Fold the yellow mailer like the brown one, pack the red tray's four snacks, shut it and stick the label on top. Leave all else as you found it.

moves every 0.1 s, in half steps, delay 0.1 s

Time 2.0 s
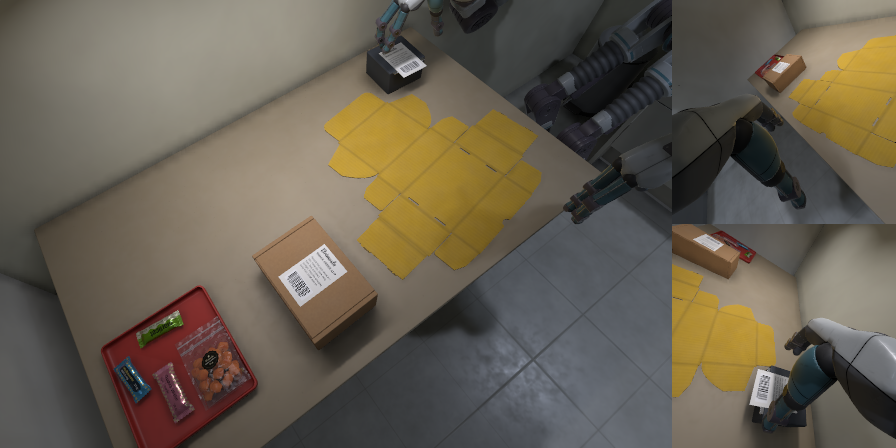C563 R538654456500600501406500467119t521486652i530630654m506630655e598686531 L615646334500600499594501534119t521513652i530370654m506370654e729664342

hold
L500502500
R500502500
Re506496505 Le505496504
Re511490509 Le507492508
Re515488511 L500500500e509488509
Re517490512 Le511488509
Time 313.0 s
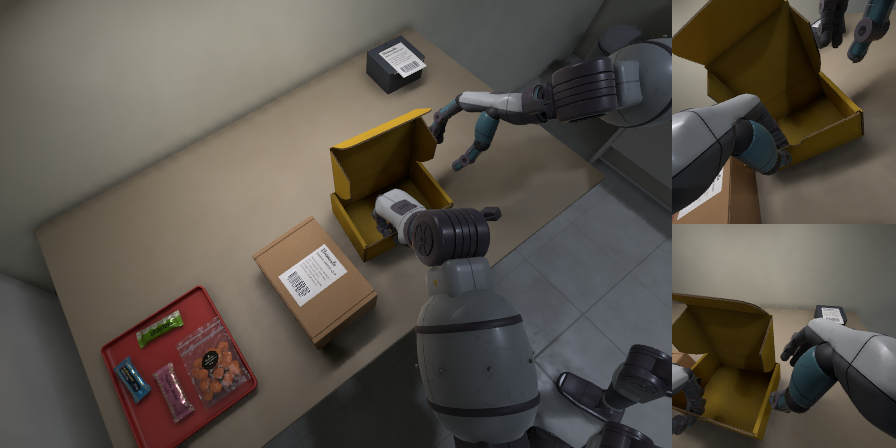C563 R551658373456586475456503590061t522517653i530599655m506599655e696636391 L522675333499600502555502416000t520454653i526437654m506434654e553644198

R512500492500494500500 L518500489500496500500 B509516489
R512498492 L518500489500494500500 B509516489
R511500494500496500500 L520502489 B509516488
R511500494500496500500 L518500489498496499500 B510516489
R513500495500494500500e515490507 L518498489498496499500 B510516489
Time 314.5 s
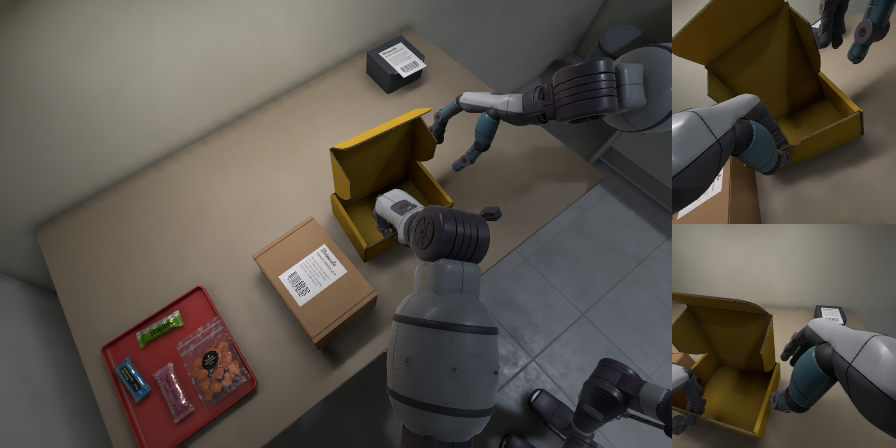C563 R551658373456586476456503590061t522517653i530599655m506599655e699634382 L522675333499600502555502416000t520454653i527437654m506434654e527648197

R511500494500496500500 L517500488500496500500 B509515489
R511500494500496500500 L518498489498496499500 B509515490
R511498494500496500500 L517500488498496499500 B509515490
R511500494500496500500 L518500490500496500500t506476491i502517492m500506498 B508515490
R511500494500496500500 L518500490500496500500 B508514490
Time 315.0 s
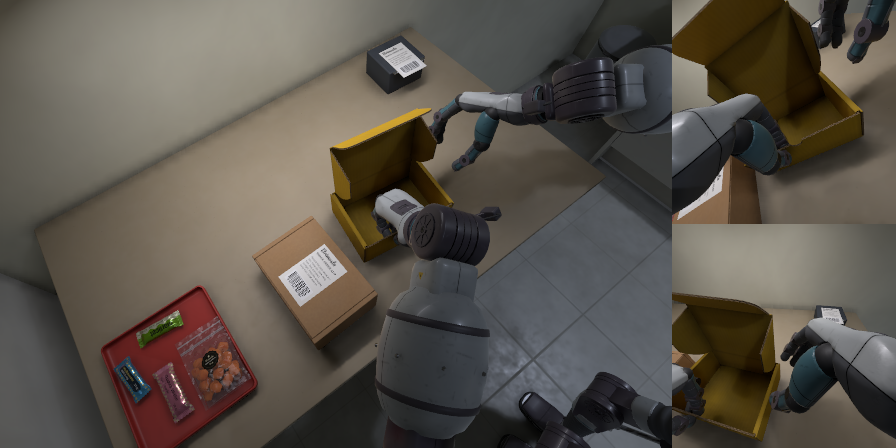C563 R551658373456586476456503590061t522517653i530599655m506599655e700633377 L522675333499600502554502416000t520454653i526437654m506434654e517650199

R511500494500496500500 L518500490500496500500 B508514490
R511500494500496500500 L515500491499496502500 B508514491
R509502495500496500500 L515500491 B508513491
R510500493500496500500 L515500491498496499500 B508513491
R511500494500496500500 L515500491498496499500 B508513491
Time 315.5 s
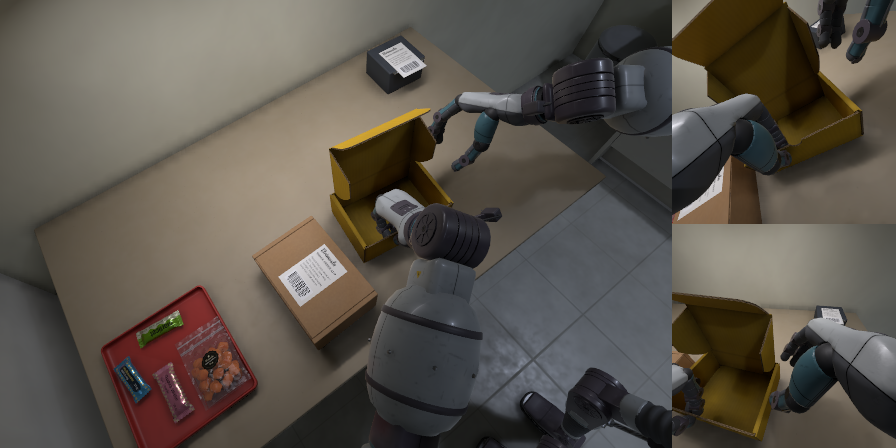C563 R551658373456586476456502590061t522517653i530599655m506599655e700632374 L522675333498600502554503416000t520454653i525437654m506434654e511651200

R511500494498496499500 L515500491500496500500 B507513491
R509500495498496499500e512488503 L515500491500496500500 B507512491
R509500495500496500500 L515500491 B507511492
R509500495 L515500491500498500500 B507511492
R509502495500498500500 L512502492500496500500 B506511493
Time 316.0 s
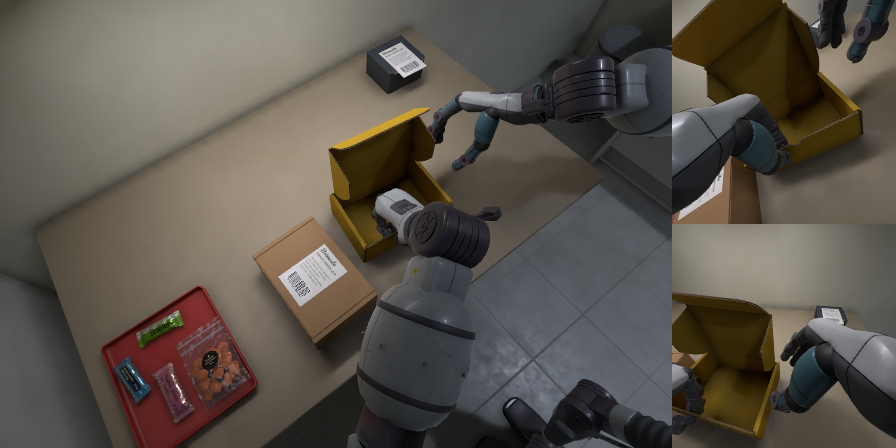C563 R551658373456586475455503590061t522517653i530599655m506599655e701630371 L522675333499600502554502416000t520454653i526437654m506434654e503653203

R508500497500498500500 L512500492 B506511492
R509498495500496500500 L512498492500498500500 B506510493
R509500495 L512500492498498499500e497500501 B506510493
R508500497500498500500 L511500494498496499500e497500501 B505509494
R506500496500498500500 L511500494 B505509494
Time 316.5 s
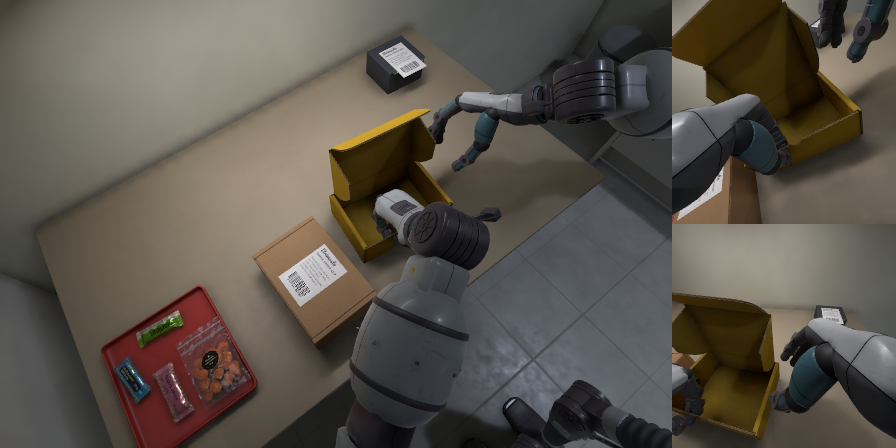C563 R551658373456586476456503590061t522517653i530599655m506599655e701629368 L522676333499600502555502416000t520454653i526437654m506434654e497653205

R506498496500496500500 L510498493500498500500 B505509494
R506500496 L510500493500498500500 B505508494
R505500498500498500500 L509500495500498500500 B505508494
R505500498 L509500495500498500500 B504507495
R505500498500498500500 L508500497 B504507495
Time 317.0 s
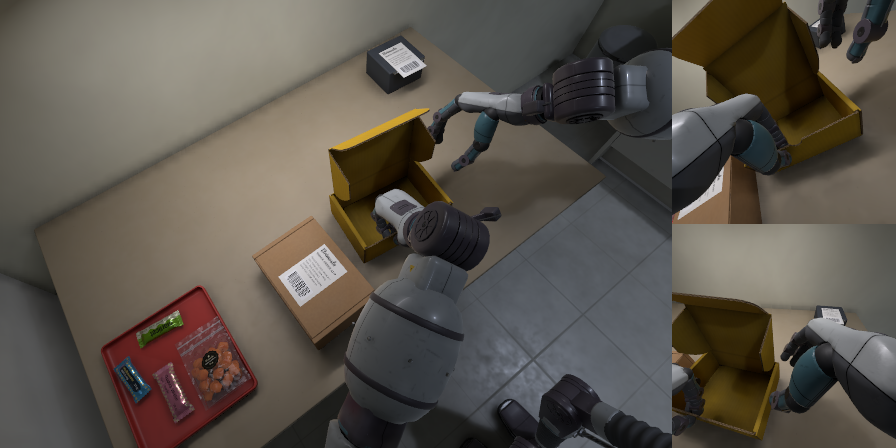C563 R551658373456586476456503590061t522517653i530599655m506599655e701628366 L522675333499600502554502416000t520454653i526437654m506435654e493654207

R506500496 L507500494500498500500i503518492m500505498 B503506496
R505500498500498500500 L509500495 B503506496
R503500497 L506500496 B503505497
R503500497 L505500498500498500500 B503505497
R503500499500498500500 L503500497 B503504497
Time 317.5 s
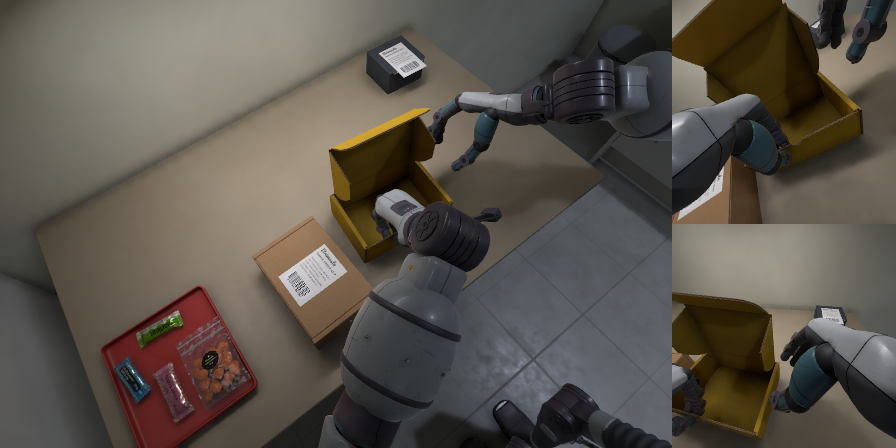C563 R551658373456586476456503590061t522517653i530599655m506599655e701628364 L522675333499600502554503416000t521454653i528437654m505435654e491655208

R503500499 L505502498 B502504497
R503500499 L503500497 B502503498
R503500497 L503500497 B501502498
B501502499
L503500499 B501502499
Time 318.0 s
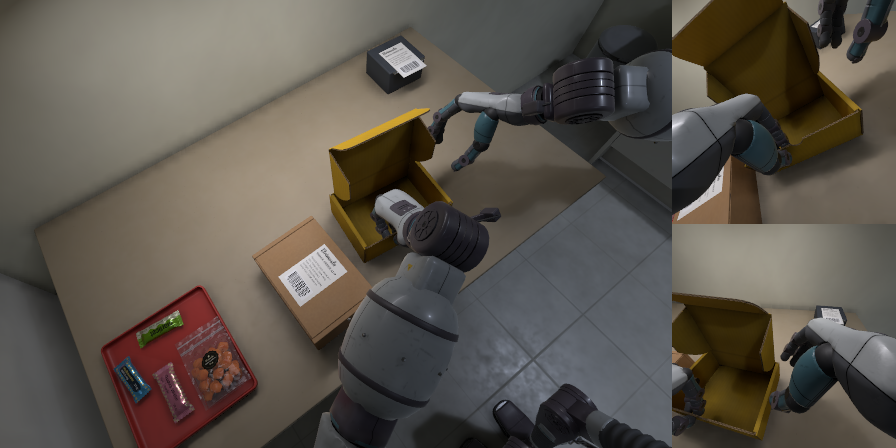C563 R551658373456587476456503590061t522517653i530599655m506599655e702627363 L522675333499600502554503416000t521454653i528437654m505435654e489656209

hold
hold
hold
Lt504477492i500517493m501504498
Lt502489497i501508497m500502499
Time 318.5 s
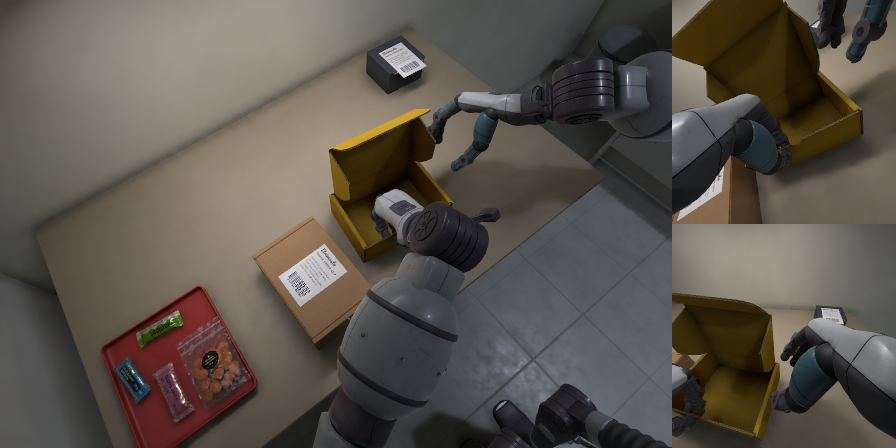C563 R551658373456586476456503590061t522517653i530599655m506599655e701627363 L522675333499600502554503416000t520454653i527437654m505434655e488656209

Lt501500500i501500500m499500500
Lt501500500m500499500
L500502500t501500500i500499500
Lt500500499m500499500
L500500500t500501499i500499499m500498499
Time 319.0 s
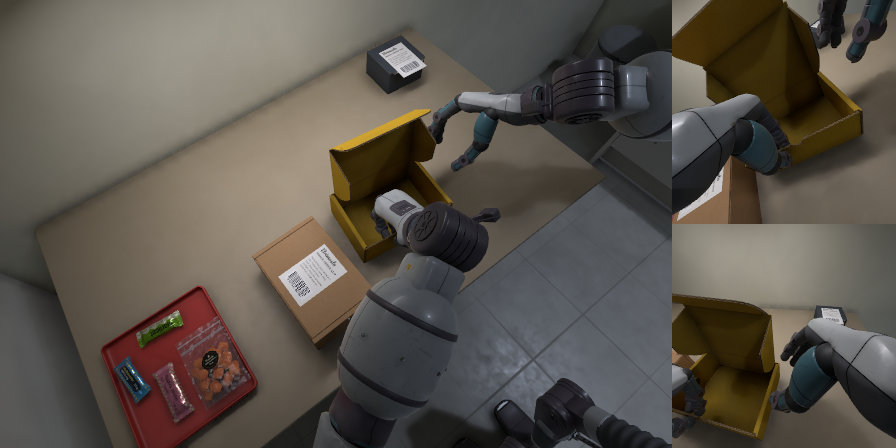C563 R551658373456586476456503590061t522517653i530599655m506599655e701627363 L522676333499600502554502416002t520456653i528435655m505433655e489656209

Lt500505499i500494499m500494499
Lt501509500i501487500m500490500
Lt501511501i501484501m500488501
Lt501511501i501486501m501488501
Lt500511500i501489500m501489500
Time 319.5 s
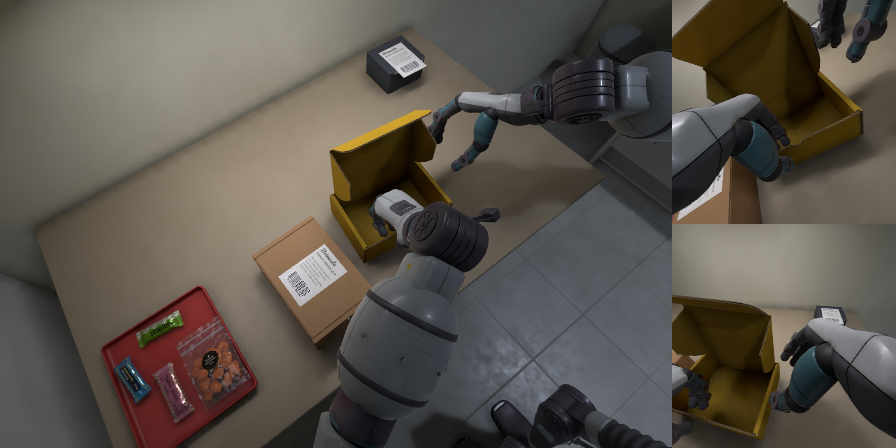C563 R551658373456586476456503590061t522517653i530599655m506599655e701627363 L522676333499600502554502416024t521466653i529421654m505421655e488656209

Lt500511500i501490500m501489500
Lt500511500i500489500m500489500
Lt500511500i500489500m500489500
Lt500511500i500489500m500489500
Lt500509500i500491500m500491500
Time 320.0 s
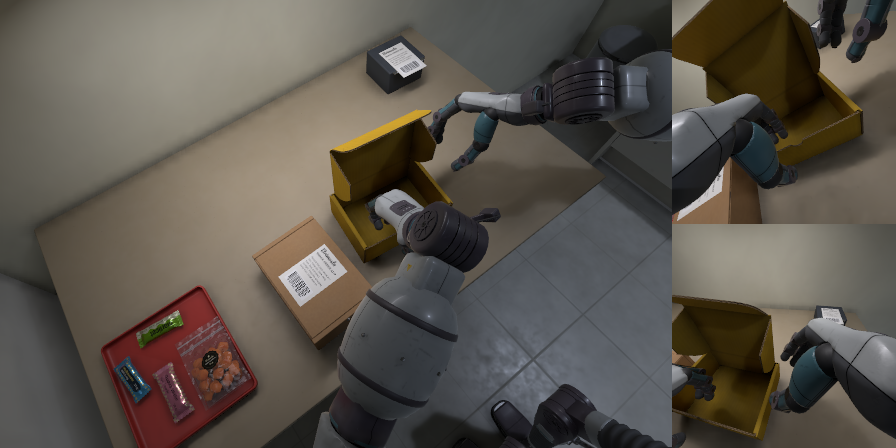C563 R551658373456586476456503590061t522517653i530599655m506599655e701627363 L522676333499600502554502416061t521484653i530402654m506402655e488656209

Lt500505500
Lt500501500
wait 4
L500502500
hold
hold
